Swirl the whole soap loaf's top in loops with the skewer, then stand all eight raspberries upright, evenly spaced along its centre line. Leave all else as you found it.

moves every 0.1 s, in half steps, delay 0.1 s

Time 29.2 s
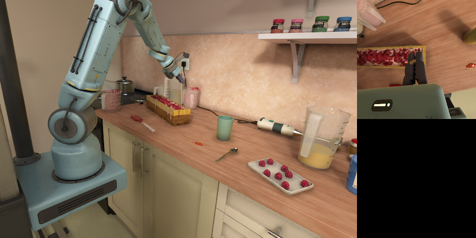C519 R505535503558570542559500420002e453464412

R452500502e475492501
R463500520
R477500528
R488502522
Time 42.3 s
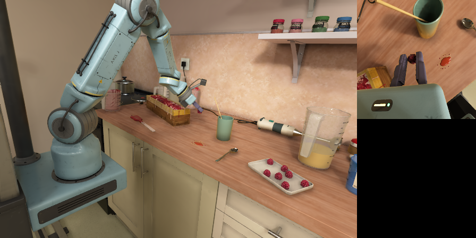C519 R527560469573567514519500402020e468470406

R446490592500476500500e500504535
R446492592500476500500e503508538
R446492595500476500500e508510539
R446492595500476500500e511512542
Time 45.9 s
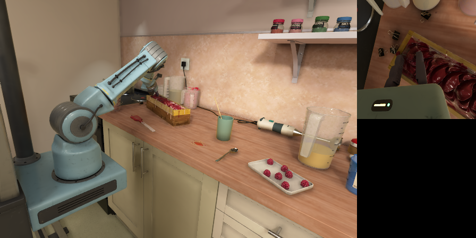C519 R468568580528567569593500462025e472506470

hold
R504482498
R510464492500502500500
R521462465500508500500
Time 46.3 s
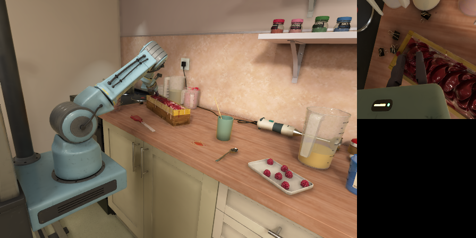C519 R468567580528567569593500463025e472505470

R535472435500516500500e512456448
R544484413500522500500e515452438
R544498404500524500500e513454439
R545504403500524500500
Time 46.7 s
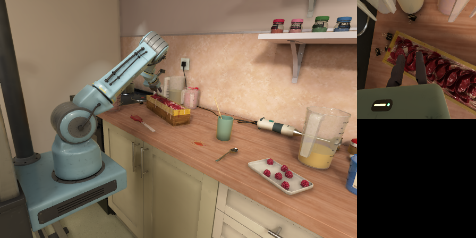C519 R475560567535566566588500453025e473496459

R546504402500524500500
R546502402499524501500
R545502400499526501500e501466439
R546504402500526500500e501470442
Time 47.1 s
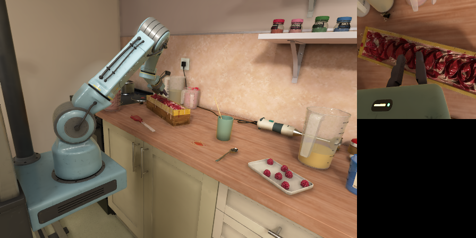C519 R485560545546566559578500438025e474486446

R546504402499524499500e497470443
R545502400497524500500e494470444
R545504403499526501500
R548504403500526500500
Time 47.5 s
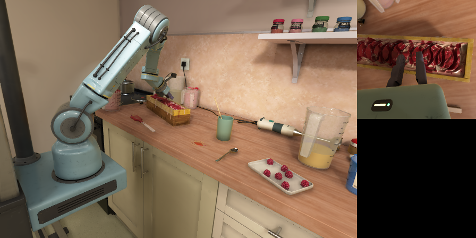C519 R495561523556567549565500424025e474480433

R546504404500524500500
R549504401500524500500e492482447
R551506403500524500500e493486448
R549506404499524501500e491486454
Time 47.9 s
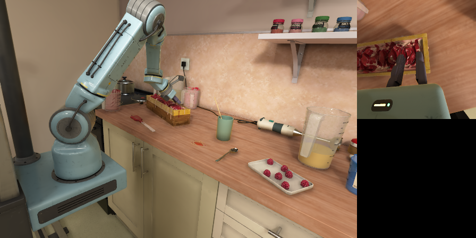C519 R505562501564567538550501413025e471474421

R549506404499524501500e491486457
R552506404500526500500e494490459
R552508407499526499500e497494462
R552508407499524499500e498496463
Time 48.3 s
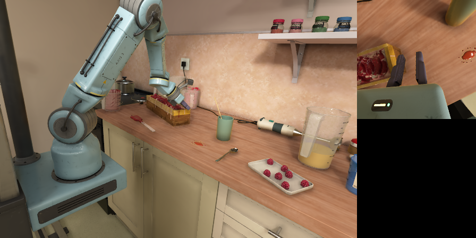C519 R517563480570567525533501406025e470472411

R554508408500524500500e500498462
R554510408500524500500e503502464
R555510410500524500500e507504466
R555510410500524500500e508506467
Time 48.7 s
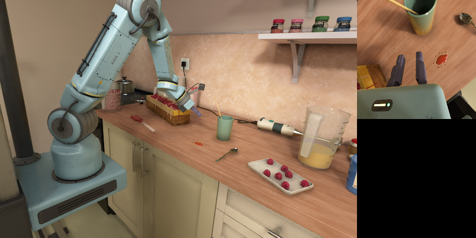C519 R528565459574567511515500401025e470471402

R558510409500526500500e511508467
R558512409499524501500e515512468
R559512411499524501500e517514469
R559512411500524500500e520516469
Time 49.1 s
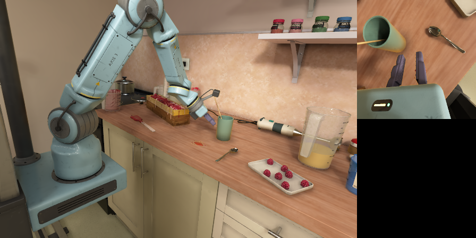C519 R541568439574567497496500400025e472473395

R558512412500524500500e520518469
R558510412500524500500e521518471
R558512412500524500500e523522472
R558512412499524499500e524524473
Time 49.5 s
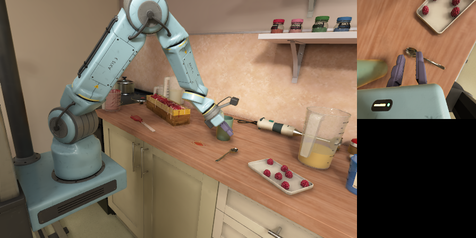C519 R554570419572568484477500403025e477477388

R558512409499524499500e526526475
R558510412500524500500e526526475
R557512414500524500500e527530476
R554520414500524500500e531536474
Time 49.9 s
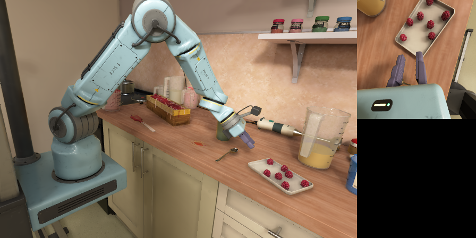C519 R567573399568567470460500408025e482483382

R549528420500522500500e533540476
R535526437499518499500
R522520458499512499500
R510510483
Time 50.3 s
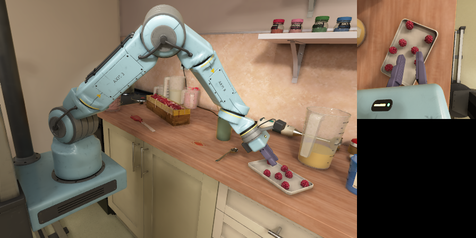C519 R577578382562568459445500416025e489491377

R501504496500502500500
hold
hold
R504508501
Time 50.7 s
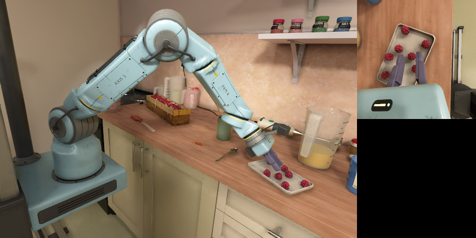C519 R579580379561567458443500418025e490492377

R509518502
R511526502
R510526501
R507520501
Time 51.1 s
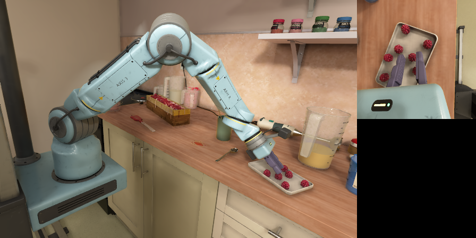C519 R580583379561567458443500418025e493495377

R501516501
hold
R500504500
hold
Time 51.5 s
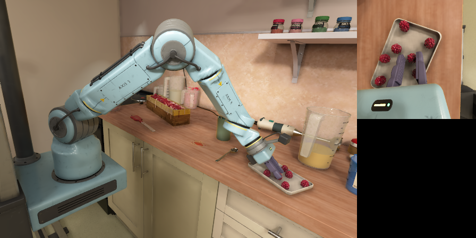C519 R581587380561567458443500418025e495497377

R500500500500500500492
hold
hold
hold
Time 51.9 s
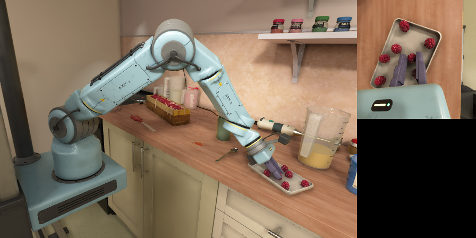C519 R581587380561567458443500418020e495497377

hold
R500500500500500500495
hold
hold
R500480500
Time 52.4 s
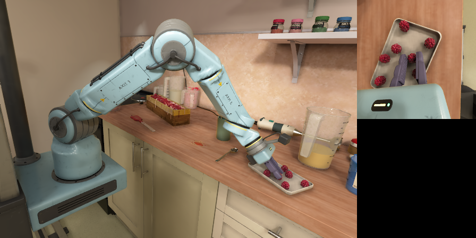C519 R581587380561567458443500418020e495497377

R499460501500498500500e480478495
R488444519500494500500e470466500
R478442539500492500500
R464454567500486500500
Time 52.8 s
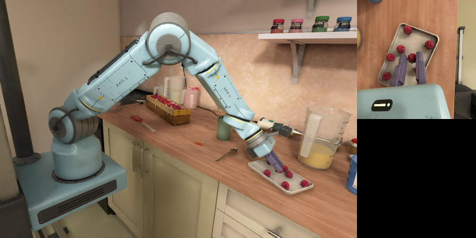C519 R580579381562567459445500417020e491493377

R453472584500480500500
R448480593500478500500e473466527
R446480595500478500500e473470527
R448480593501480501500e473472530
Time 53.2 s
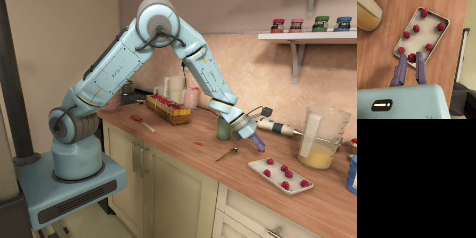C519 R570571399567567468457500410020e484483383

R448482596501480501500e475474531
R448482593500478500500e475474531
R448480593500478500500e475476534
R448480593500478500500e476478532
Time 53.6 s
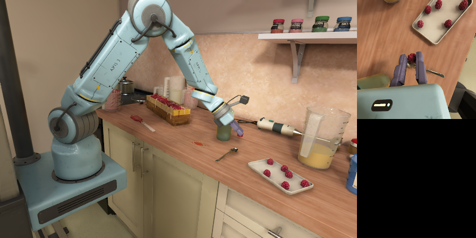C519 R559567420571567479472500404020e478477390

R448482593500478500500e479482532
R448484593500478500500e482486532
R446484595500478500500e482488532
R448486593500480500500e486490533
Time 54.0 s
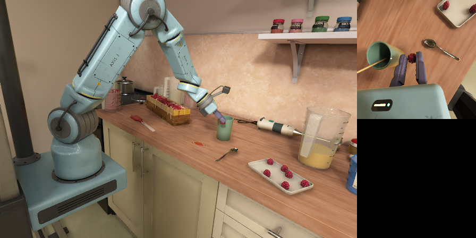C519 R547563441574567492489500401020e473473398

R446484595500480500500e487492535
R446486595500478500500
R446490595500478500500
R446492595501478501500
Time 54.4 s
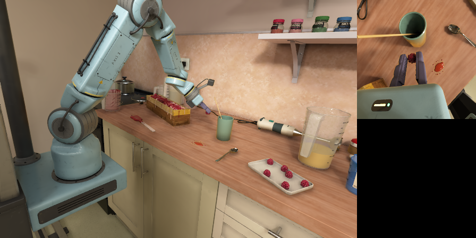C519 R535559462574567504505500400020e470471405

R446492595501478501500e502504534
R446492595500478500500e506506535
R446494595500478500500e506508541
R445494596500478500500e505510545
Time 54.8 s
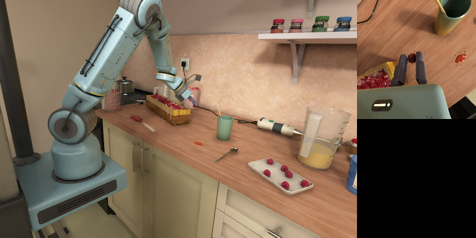C519 R523558483572567516522500402020e470472414

R444494598500478500500e506514546
R444498598500478500500e507518549
R445498596501478499500e507518552
R444500595501478499500e505520554
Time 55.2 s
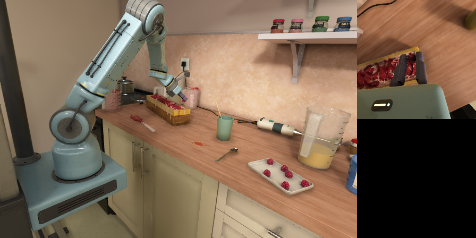C519 R511557505569567528537500407020e471475424

R445500593500478500500e505522554
R446500595500478500500e504526555
R445500596500478500500e501528558
R444502595500478500500e499528558
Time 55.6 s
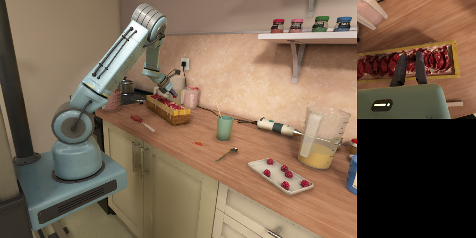C519 R498556526563567539552500415020e472480437

R444502595501478501500e497530560
R442502596501478501500e493534561
R442502596501478499500e490536561
R444508595501476499500e492540563
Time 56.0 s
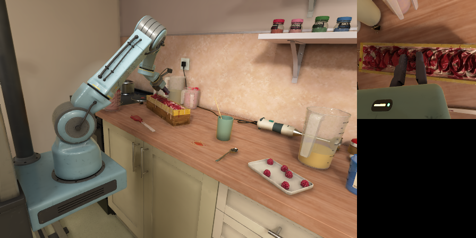C519 R486557547556567549566500424020e471487450

R448516587500478500500e492542560
R459520566500484500500e492538547
R474518541501488499500
R490510520
